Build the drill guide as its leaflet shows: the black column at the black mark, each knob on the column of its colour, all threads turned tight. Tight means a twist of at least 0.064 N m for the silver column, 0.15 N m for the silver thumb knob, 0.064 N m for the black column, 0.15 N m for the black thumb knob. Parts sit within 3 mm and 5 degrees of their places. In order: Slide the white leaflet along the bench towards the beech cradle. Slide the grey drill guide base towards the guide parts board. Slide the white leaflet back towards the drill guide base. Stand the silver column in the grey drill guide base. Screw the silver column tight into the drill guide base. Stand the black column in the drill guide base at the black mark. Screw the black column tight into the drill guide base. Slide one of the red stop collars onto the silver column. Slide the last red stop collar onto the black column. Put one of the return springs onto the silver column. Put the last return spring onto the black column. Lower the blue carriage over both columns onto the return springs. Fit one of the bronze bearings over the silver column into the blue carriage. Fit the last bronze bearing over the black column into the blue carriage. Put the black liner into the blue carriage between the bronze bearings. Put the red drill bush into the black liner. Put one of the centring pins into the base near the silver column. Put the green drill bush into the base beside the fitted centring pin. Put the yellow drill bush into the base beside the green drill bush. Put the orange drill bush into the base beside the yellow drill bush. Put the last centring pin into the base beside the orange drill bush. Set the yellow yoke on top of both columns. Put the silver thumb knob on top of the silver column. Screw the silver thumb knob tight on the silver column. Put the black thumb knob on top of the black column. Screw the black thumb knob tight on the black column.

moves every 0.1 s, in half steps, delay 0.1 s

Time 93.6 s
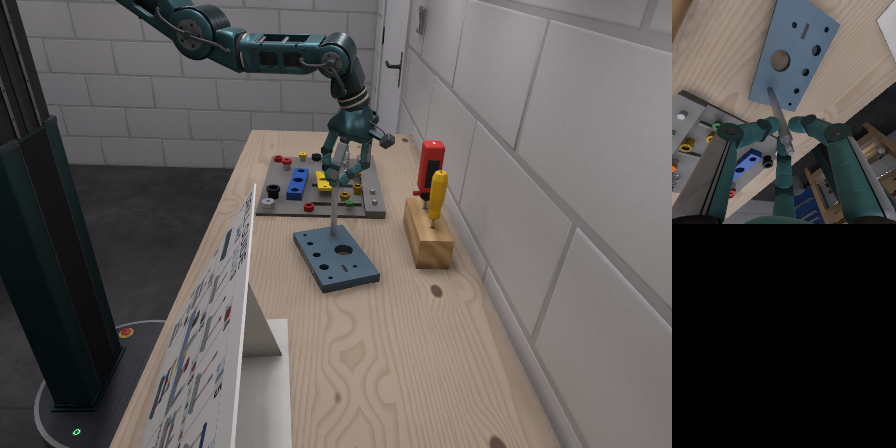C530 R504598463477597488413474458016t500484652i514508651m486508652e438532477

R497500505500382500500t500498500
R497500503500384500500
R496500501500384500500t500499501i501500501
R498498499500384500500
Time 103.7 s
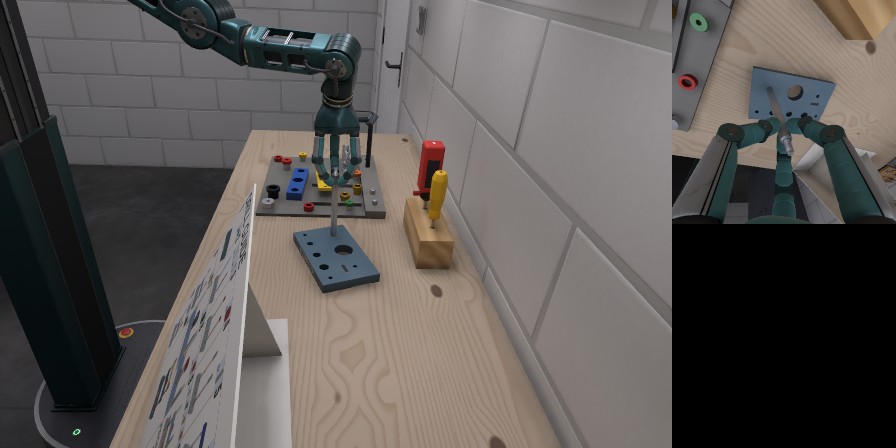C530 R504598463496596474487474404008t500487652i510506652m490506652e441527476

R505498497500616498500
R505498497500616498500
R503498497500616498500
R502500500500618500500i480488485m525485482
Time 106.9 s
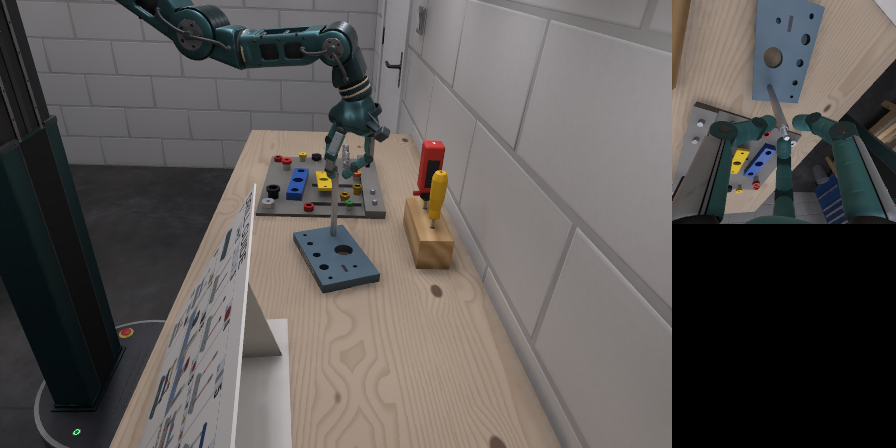C530 R504591462474597499403474496024t500480652i518510652m483510652e438532478

R499462502
R500478500
R500492500
hold
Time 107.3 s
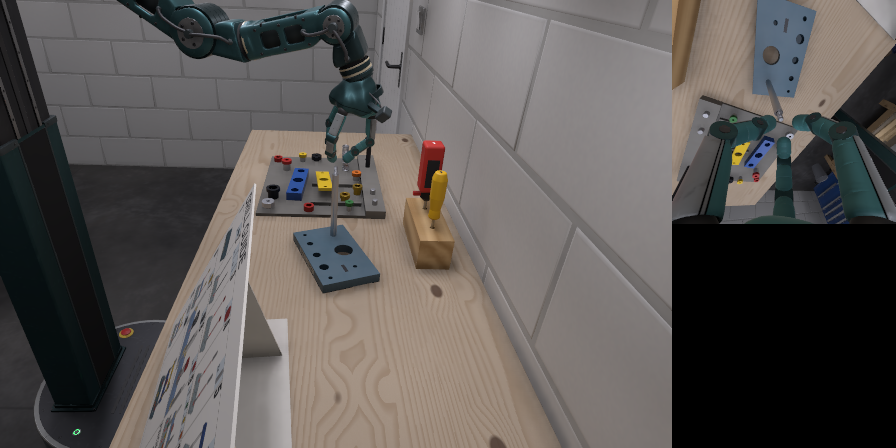C530 R504584463474597499403474496024t500480652i518510652m483510652e438531478

hold
hold
B507500500
B521500500
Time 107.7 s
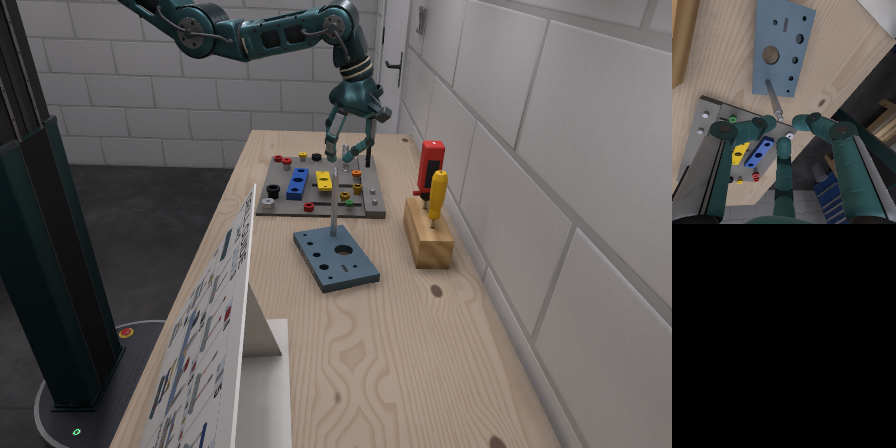C530 R504584463474597499403474496024t500480652i518510652m483510652e438531478

B535500500
B539500500
B532500500
B518500500
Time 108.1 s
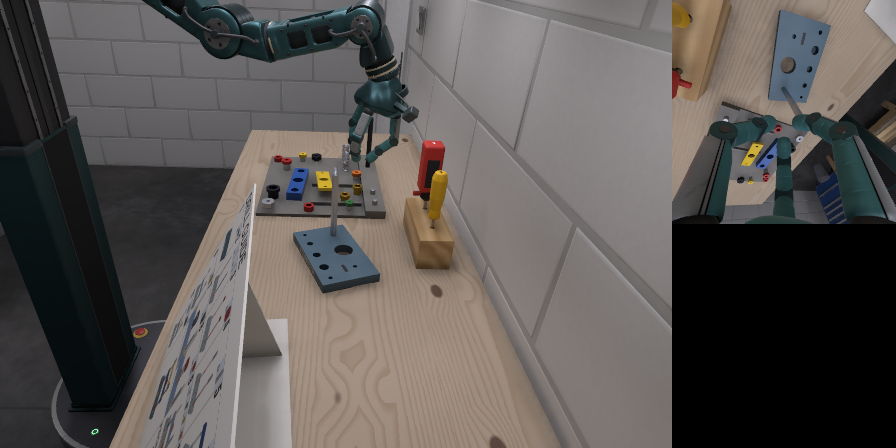C530 R519584463474597499404474496024t500480652i518510652m483510652e451531478

hold
hold
hold
hold
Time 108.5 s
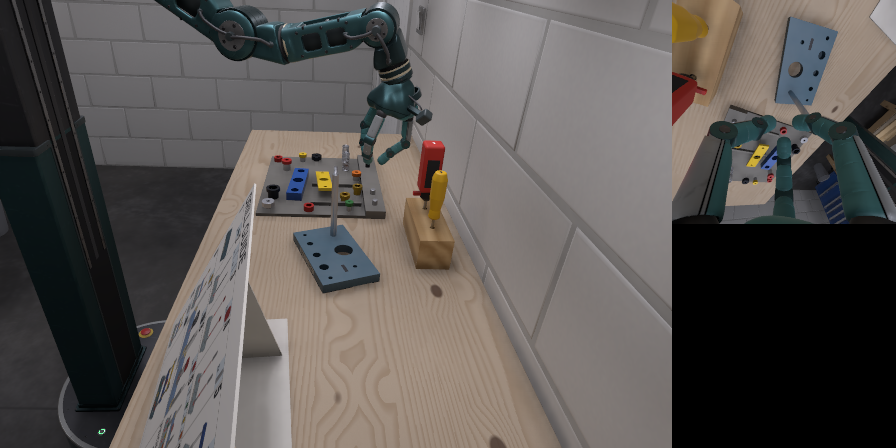C530 R521584464474597499404474496024t500480652i518510652m483510652e455531479

hold
hold
hold
hold
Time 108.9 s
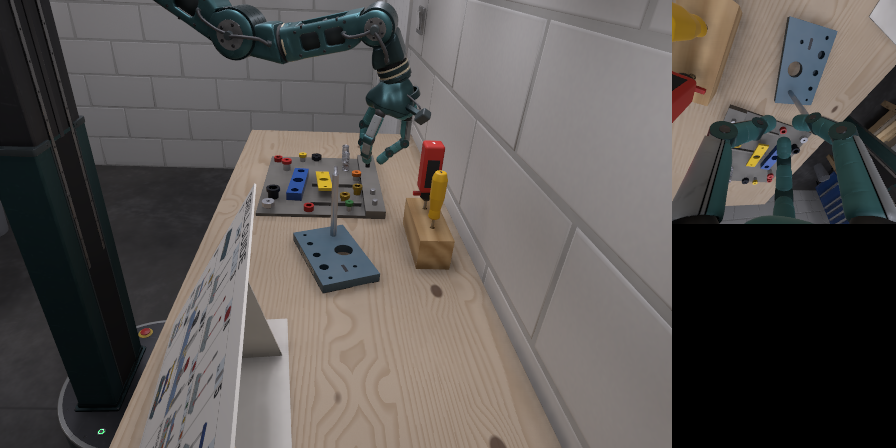C530 R522585464474596499404474496024t500480652i518510652m483510652e455531479

hold
R492486502496494499500
R499482504492484500500
R504488509482468504500
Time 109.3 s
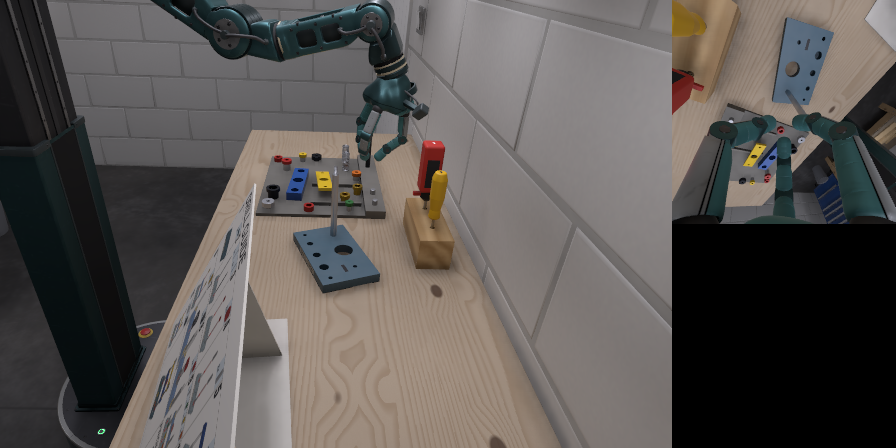C530 R520582464475597495404474492024t500480652i518510652m483510652e455532480

R503494514474454504500
R502494516468442504500
R502494518464436504500
R509494520464432504500
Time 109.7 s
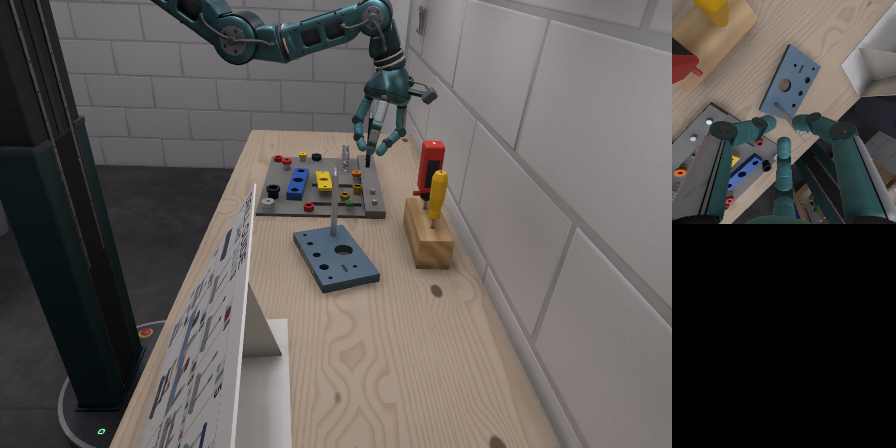C530 R522581466479592468412468465024t500480652i518510652m483510652e454535485

R516494523464430504500
R523494527464430504500
R526492531463432507500
R529488536463432507500
